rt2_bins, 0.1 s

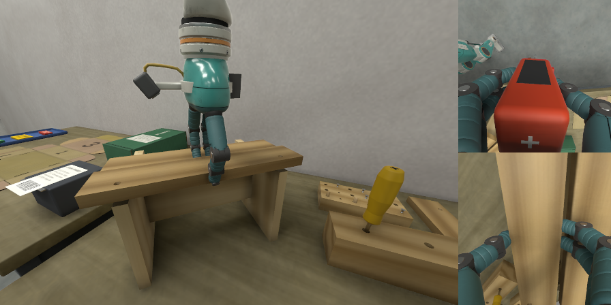R 436 33 955, 7 3 -100, 93 36 7, 53, tips 0 -34 144, 12 36 146, -12 36 146. L 166 527 1135, -2 1 -100, 54 84 -1, 35, tips 0 25 144, 12 -27 146, -12 -27 146. Base. Head 0 22. Camera 200 0 1070, 93 0 -37, 0 -100 0

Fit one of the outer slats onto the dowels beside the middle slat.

0 127 128 129 128 128 128 179 128 112 140 128 143 137 128 144 137 128 128 128 128 128 128 215 128 128 128 128 128 128 128 128 128 128 128 128 128 128
